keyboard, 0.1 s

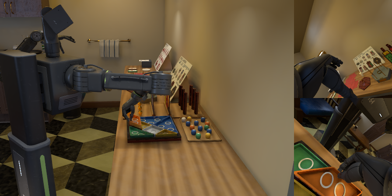R -95 542 1308, 9 100 1, -99 9 -9, 0, tips 13 35 104, 20 45 105, 4 45 105, -9 36 47, -19 35 42. L -511 209 1728, 57 76 30, -67 64 -36, 81, tips 13 10 103, 18 -89 104, 3 -90 105, -11 -90 102, -24 -88 86. Base. Camera 606, 0 31 95, 100 0 0

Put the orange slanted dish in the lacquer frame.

R> d1 f4
